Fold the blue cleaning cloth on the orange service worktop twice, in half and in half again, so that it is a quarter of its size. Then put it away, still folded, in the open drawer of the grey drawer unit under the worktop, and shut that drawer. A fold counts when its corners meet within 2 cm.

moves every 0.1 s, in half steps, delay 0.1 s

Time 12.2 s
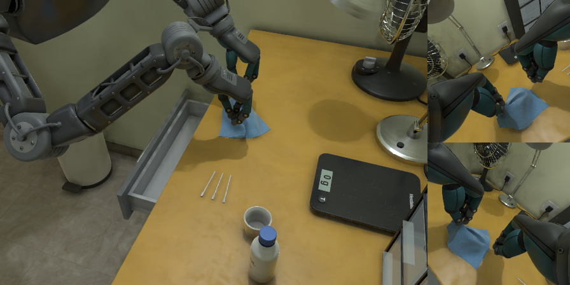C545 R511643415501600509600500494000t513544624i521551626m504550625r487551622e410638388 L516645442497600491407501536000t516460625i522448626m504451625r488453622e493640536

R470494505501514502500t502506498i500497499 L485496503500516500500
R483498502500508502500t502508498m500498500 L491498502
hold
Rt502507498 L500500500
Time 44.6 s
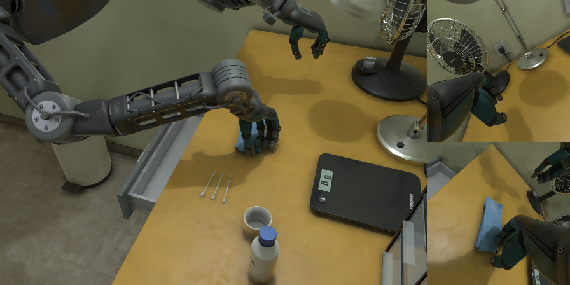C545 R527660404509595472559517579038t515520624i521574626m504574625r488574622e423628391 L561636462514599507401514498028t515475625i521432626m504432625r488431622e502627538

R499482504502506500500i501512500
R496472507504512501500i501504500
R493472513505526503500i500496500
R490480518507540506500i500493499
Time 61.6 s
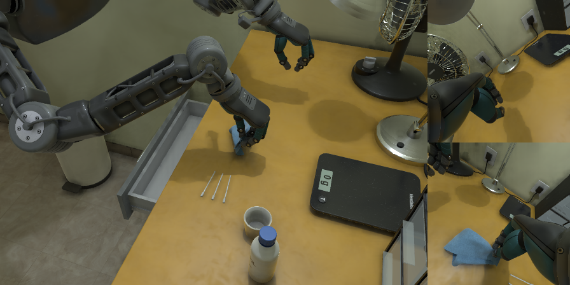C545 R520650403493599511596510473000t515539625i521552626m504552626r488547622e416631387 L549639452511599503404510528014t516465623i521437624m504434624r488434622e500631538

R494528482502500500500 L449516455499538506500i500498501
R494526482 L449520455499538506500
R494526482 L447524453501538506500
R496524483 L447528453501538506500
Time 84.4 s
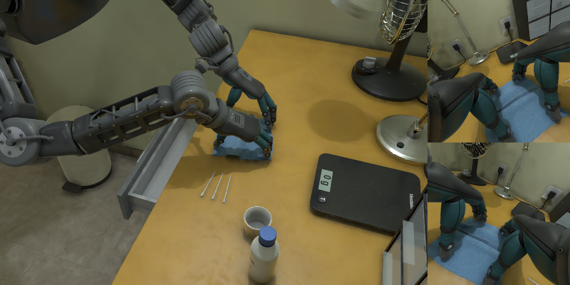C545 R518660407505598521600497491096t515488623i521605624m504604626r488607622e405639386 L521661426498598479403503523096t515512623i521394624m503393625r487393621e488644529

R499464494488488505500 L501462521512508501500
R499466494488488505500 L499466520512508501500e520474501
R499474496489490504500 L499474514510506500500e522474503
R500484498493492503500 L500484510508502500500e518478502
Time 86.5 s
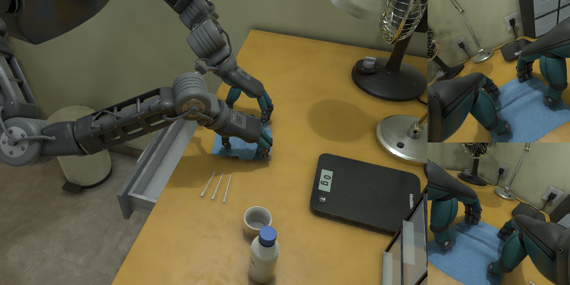C545 R519662407506598520600496492063t516509624i521586625m504587625r488590622e405640386 L521663429500598479402504517068t515496625i521412625m504412625r487411621e489644531

Rt500520498i500494500m500493499r500494500
Rt501531495i500487500m500490499
Rt501525495i500487499m500491499r500496500 Lt500498499
Rt501511497i500493499m500494500r500495500 Lt500507500i500492500m500491500r500492500
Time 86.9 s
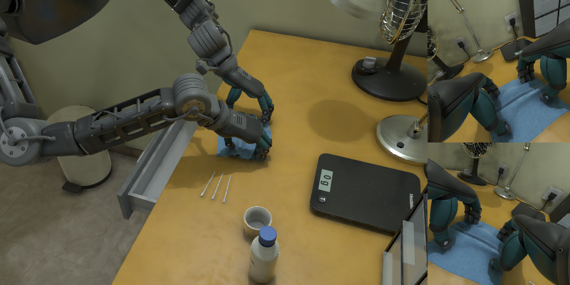C545 R519662406506598520600496492039t516526623i521580625m504581624r488584621e405640386 L521663429500598479402503518069t515496625i521412625m504412625r487411621e489644531

R498506501501502502500t500492502i500503500m500501501r500500501 L502506500500498500500t501515499i500485500m500482500r500485500
R500506500t498474505i500514501m500511501r500507501 L506506501500494500500t501517498m499479499
R502506499500504502500t498466504i500518501m500517501r500509500 L509506504500492500500t500517495i500493499m499487499
R504508499500504502500t499473502i500514500m500515501r499510500 L511504505500492500500t500512495i500497499m499493499r500495500
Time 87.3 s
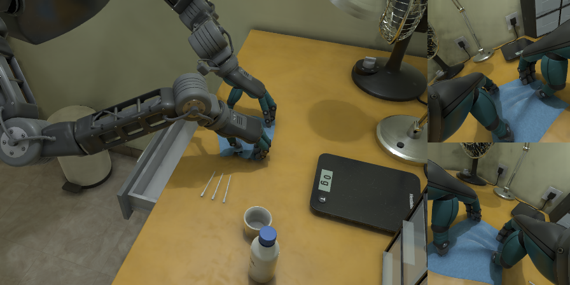C545 R520662406506598520599496491037t516527623i521579625m504579625r488582622e405640386 L522663429500598479401503516096t516508624i521397625m504396625r487398622e489644531

R504510501501504502500t499480499m500509500r499509500 L513504505502492500500
R500510500t499485499m500502500r500505500 L510502502t499497502m500498500r500497500
Rt499487498r500502500 Lt499493504m500500501
L500502502500498502500
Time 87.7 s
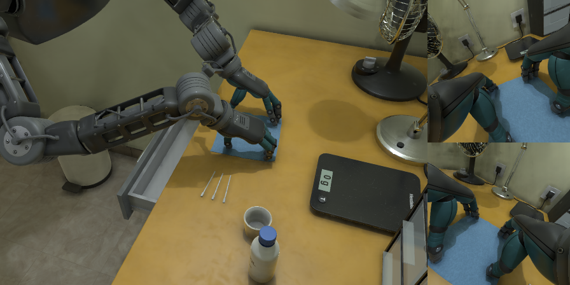C545 R521662406506598521599496488075t516503625i521593626m504594625r488594622e407640387 L525664429501598479401504511096t515519620i521395624m504390624r487393621e489643530

Rt499491498 Lm499501501
Lt500497501m499502500r500501500
Rt499496499
Rt500503501 Lm499503500
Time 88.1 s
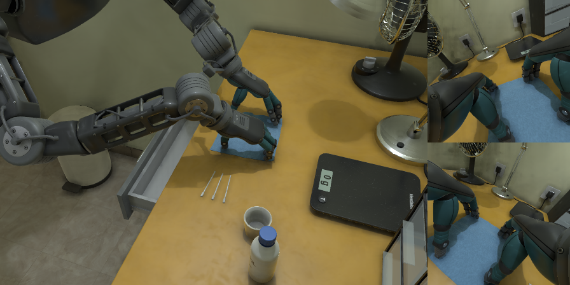C545 R521662406507598520599496488084t515494623i521593625m504593625r488594622e406640387 L525664429501598479401503510096t515513623i521395624m505390625r487392621e489643530

R498506501t500506501 L498502500m499503501
R498502501t500507501r500499500 L498498500t500498501m499503501
R498496500t500506501i500499500m500499500r500493500 L498492501500502500500m499504501
R496488499499502504500t500509501i500495500m500496500 L500484502500506500500
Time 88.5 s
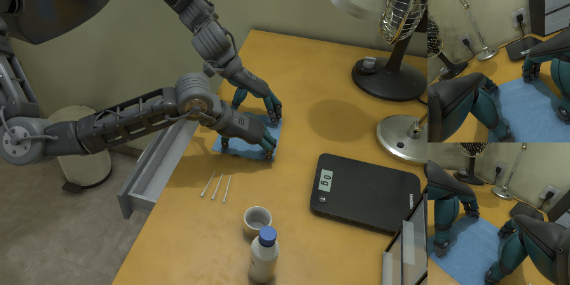C545 R521662406507598520599496488081t515498624i521593625m504594625r488594622e406640387 L525663429501598479401503510096t515512623i521395624m504392625r487393621e489643530

R496478499495502503500t500506501i500496500r500494500 L501476502504514501500t500501500m500501500
R496472499493502503500t500498500i500502500m500501500r500505500 L503472503506524499500e520478509
R494472499491502504500 L505472505510530500500m501499500
R492474498490502506500 L506474508510536500500
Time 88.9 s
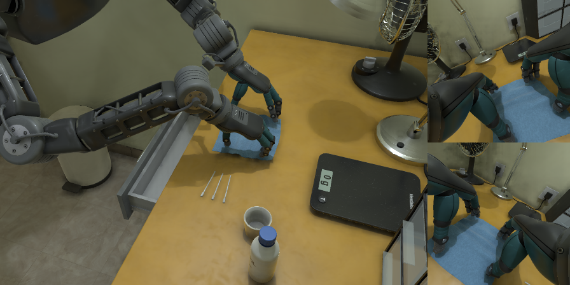C545 R520658406505598518599497487071t515504625i521590626m504591625r488588622e407638386 L525659430499598482402503520096t515512623i521395624m504395626r487393621e491641531

R492478498490502506500 L505478505510534500500
R494484499493500504500 L503484505508526500500
R498490501495500503500 L501490502504516501500
L502496500502506500500
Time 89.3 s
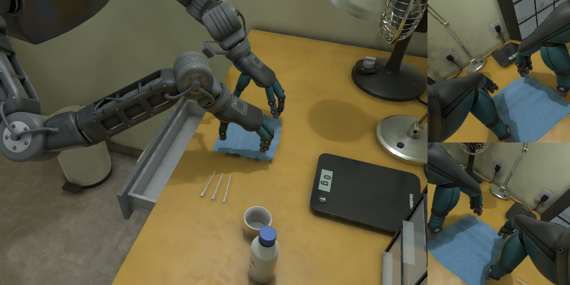C545 R518654405502599511599500486078t515500625i521593626m504593625r488594622e409635385 L526655431496599489409501541096t515512623i521395624m504394626r487393621e495637533

hold
hold
hold
R500502500t500510500i500490500m500489500r500490500 L500502500t500489501i500510501m500510499r500511500
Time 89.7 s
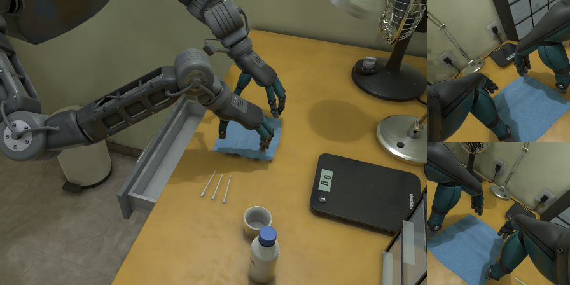C545 R518653405501599511599500486078t515500625i521593626m504593625r488594622e409635385 L526654431495599490410500544096t515512623i521395624m504394626r487393621e495636533

R502504500500498498500t500511500i500489500m500488500r500488500 L500506502498500500500t500487501i500512501m500512499r500513500
R503510503t500510500i500489500m500488500r500488500 L500510502499498498500t500486501i500513500m500511500r500512500
R503514505501498496500t500510500i500489500m500488500r500488500 L500512502499498498500t500490500i500511500m500513500r500512500
R504516507501498496500t500510500i500488500m500488500r500488500 L500516500499498498500t500492500i500512500m500512500r500513500
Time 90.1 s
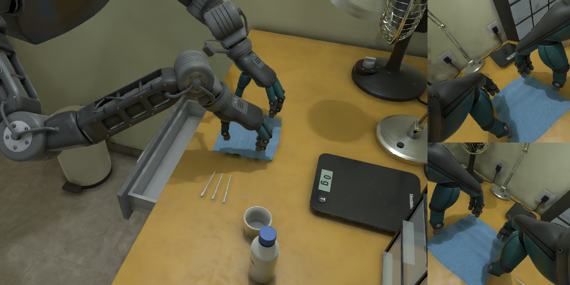C545 R519655406502599511599500487055t515511625i521581626m504580625r488581622e409636386 L526656432497599490410501543075t515498624i521409625m504407625r487407621e495637534

R503516505499498496500t500509500i500488500m500488500r500488500 L502518500499498498500t500491500i500512500m500512500r500512500
R503520503499498496500t500510500i500494500m500495500r500495500 L502522500499498498500t500489500i500512500m500512500r500512500
R501522502t500502500m500499500r500496500 L502522500499498498500t500489500i500512500m500512500r500512500
R500524500t501508498i500494498m500497499 L500524502t500490500i500511500m500512500r500512500
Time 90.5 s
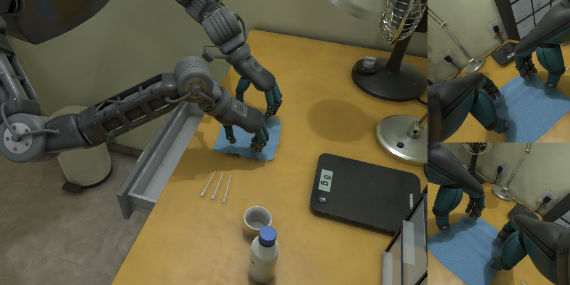C545 R520658407505599511599497488032t515521625i521569626m504568625r488569622e408637386 L526659432498599489409503542051t515488625i521422625m504421625r487421621e494639535

R500524500t500504500i500497500m500498500 L500522502t500490500i500506500m500505500r500505500
R500520500t500509498i500495499m500498499 L500518500t500492500i500504500m500505500r500504500
R500512500t501516496i500492498m500496499r500495500 L500512498t500493498i500506498m500503499r500506500
R500508500t500501500i500499500m500500501r500494500 Lt501482494i500514496m500508498r500508500
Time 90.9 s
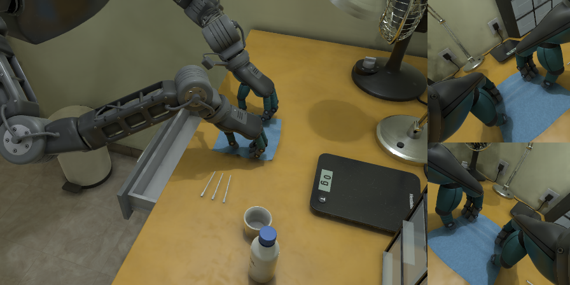C545 R520662407505599511599496488022t515528624i521565625m504566625r488567622e407639387 L526663432499599488409504541029t515476625i521433626m504431625r487431622e493640536

Rt500500501i500500501m500499500 Lt502476491i499517495m500509497r500507500
Rt500499501i500500501m500499501r500497500 Lt502483495i499510498
Rt500501500r500498500 Lt500496500i500503500m500503500r500503500
R498506501t500499500i500499500r500497500 Lt500505503i500501501r500504500
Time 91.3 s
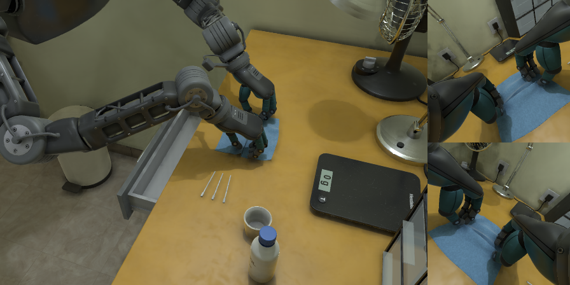C545 R520662407505599511599496488014t516534623i521562625m504563624r488561622e407639387 L526664432499599488409504541000t516456618i520447622m504441622r487440622e493641536

Rt500499500i500499500m500499501 Lt500504502i500502500m500501501r500505500
Rr500498500 Lm500502501r500505500
Rt500499501i500501500m500501501 Lt500503502i500501500
Rt500498501i500501500 Lt500505502i500500501m500500501r500502500
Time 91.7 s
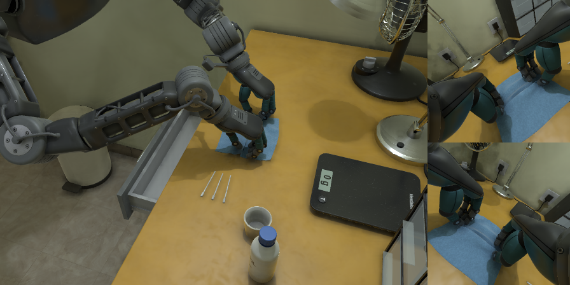C545 R520662407505599510599496488012t516534623i521560625m504561624r488558622e407639387 L526664432499599488409504541000t516459621i520447623m505442623r487445622e493641536

Rt500497501i500502500m500503501r500501500 Lt500506502i501497501m500497501r500499500
Rt499491501i500507501m500508502r500509500 Lt499512502i501489502m499490502r500491501
Rt499485501i500514501m500514501r500517500 Lt499518502i501481501m500486501r500479500
Rt499484501i500514500m500515501r500514500 Lt499519502i500481501m500486501r500483500
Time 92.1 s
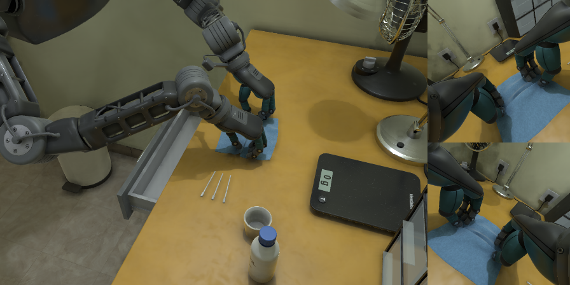C545 R520662407505599510599496488016t516532624i521563625m504562624r488560622e407639387 L526664432499599488409504541007t516464622i521443625m504441624r487444622e493641536

Rt500486500m499513500r500510500 Lt500518501i500486500m500483501
Rt500488500m499509500r500506500 Lt500514501m500491501r500493500
Rt499490500 Lt500511500m500496500
Rt499491500 Lt499509500
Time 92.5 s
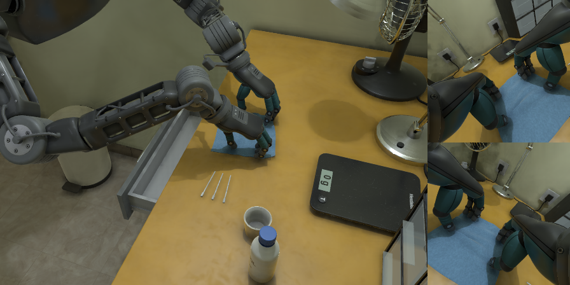C545 R520662407505599511599496488044t516519624i521577625m504578625r488576622e407639387 L527663432499599488409504541045t516482624i521423625m504422625r487426622e493640536

hold
Rm500501501 Lt499504500
R496502501t500502501i500499500r500496500 L498500501t499501500r500503500
R496492501t500509500i500496500m500499500 L498490501t500492500i500503500m500502500r500505500
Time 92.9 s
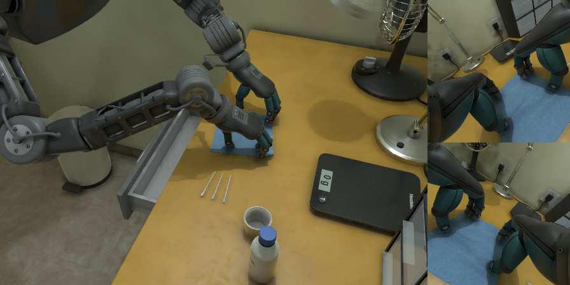C545 R520662407505599511599496488049t515514624i521577625m504580625r488578622e407639387 L527663432499599488409504541050t516488624i521422625m504422625r487423622e493640536

R496482499t501515499i500493500m500497500 L498480501t500486499i499506499m500503499
R500472500t501514498i500493499m500496499r500498500 L500472500t501483498i499508499m500504499
R502476499t499494500i500504500m500499500r500504500 L500478498t499502500i500497500m500499500r500495500
Rt499489501 L500490500t499508501m500497501
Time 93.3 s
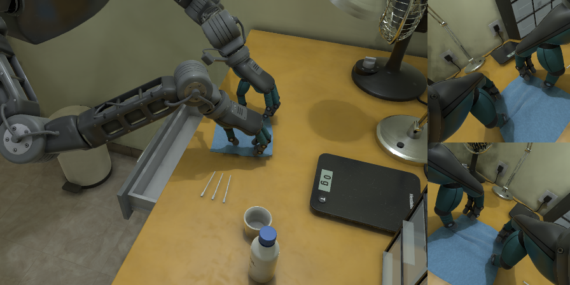C545 R520658407505599511599496488030t516528623i521570625m504577625r488574622e407638386 L526659432499599488409504541031t516474623i520429624m504426624r487427622e493639535

hold
hold
hold
hold
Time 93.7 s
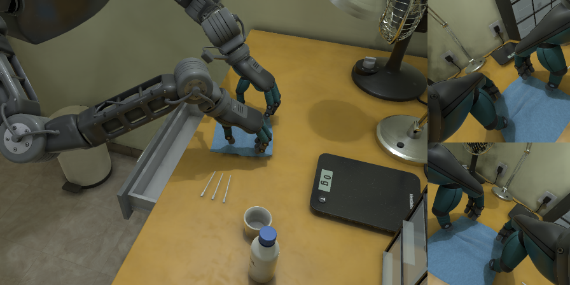C545 R520658407505599511599496488046t515517624i521577625m504577625r488578622e408638386 L526659432499599488409504541046t515483624i521423625m504423625r487422622e494639535

hold
L502500500
hold
hold
hold
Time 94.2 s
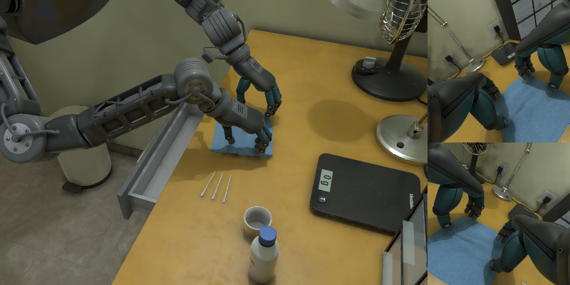C545 R520658407505599511599496488046t515516624i521577625m504577625r488578622e408638386 L526659432499599488409504541046t515484624i521423625m504423625r487422622e494639535

R498500501500498500500 L494500501500496500500e504498501
R495500503502498500500e496496493 L487502501500492500500
R491502502502496500500 L479504501498488501500
R489504502502494500500 L471504501498484501500
R489512504502494500500 L470510503498484501500
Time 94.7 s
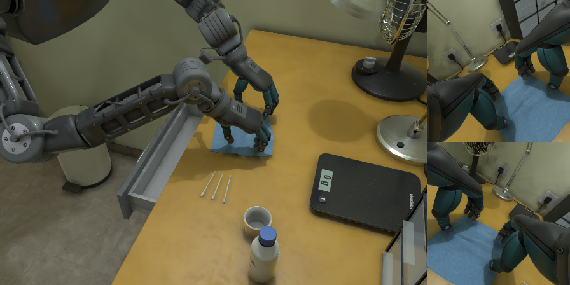C545 R519658407505599512599497491046t515516624i521577625m504577625r488578622e407637385 L523659432499599487407504535046t515484624i521423625m504423625r487422622e493640535

R491514504502496500500 L476514505500486502500
R493518503 L485518503500492500500
R498518500 L492518498
R500516500 L498516500
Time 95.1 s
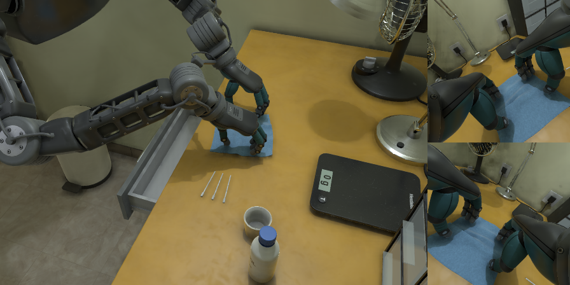C545 R517660408504599513600497493046t515516624i521577625m504577625r488578622e405638385 L519661433500599486404503528046t515484624i521423625m504423625r487422622e491642534

R500510500 L500510500
R500506502 L502506500
hold
hold
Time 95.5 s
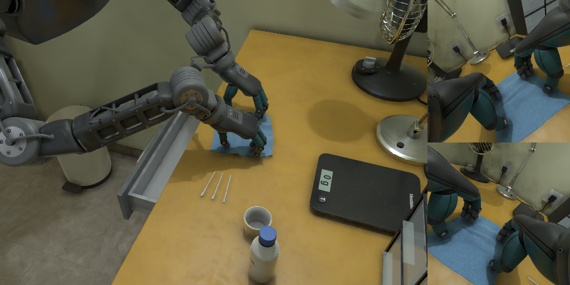C545 R517662408504599513600497493046t515516624i521577625m504577625r488578622e404639385 L519663432500599486404504528047t515484624i521423625m504423625r487422622e491643534

R502506500t500494500i500506500m501507501r500506500 L504504501500498500500t501506501i500494500m500494500r500494500
R504508501t500491500i500508500m501511501r500508500 L509504498t501520500i500482500m500482500r500484500
R506508499500502500500t500490500m501511501 L517506498500498500500t501522499r500484500
R506508499t500491500m500509500 L519506496t500520498
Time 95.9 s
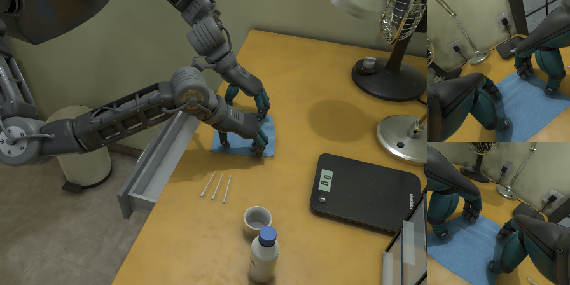C545 R518662408504599513600497493056t515512624i521583625m505583625r488584622e405639386 L521663432499599486404503527070t515496625i521410626m504411626r487411622e491642534

R506508499500502502500m500507500 L517506498502498500500t500512498
R504508499t500494500 L513504499
Rm499504501 L506504499t500499500m499497500
R500508500 L502504500t500493501m499497500
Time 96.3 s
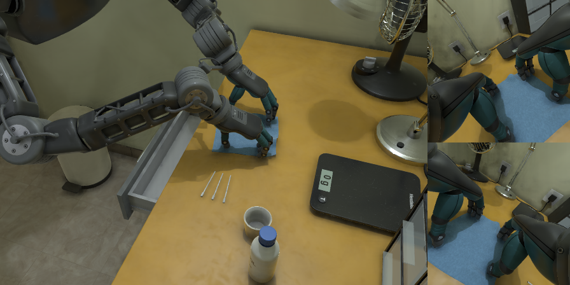C545 R519662407504599513600497492064t515507624i521585625m505587625r488586622e407638386 L524664431500599487403503526090t516511623i521405625m504406625r487405622e491642533

Rm499503501 Lt499492501
Rt499498500 Lt499493501
Rm499503501 Lt499494501m500498500
Rt499499500m499503501
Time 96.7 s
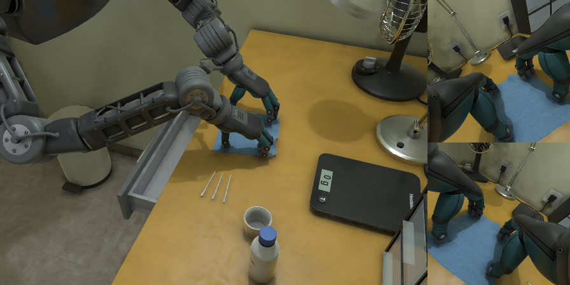C545 R520662407504599512600497492065t515506624i521585625m504587625r488586622e407638386 L524664431499599487403503526084t515504624i521405625m504404625r487405622e491641532

R498504500m499502501 L500500502t500495501
R496494499t499500500 L501492504m500499501
R496486499 L501484504m500500501
R500480498t500501500i500499500r500496500 L501478502t499500500m500501500
R502482499t501506500i500496500m501498499r500495500 L500480500t500502500m500502500
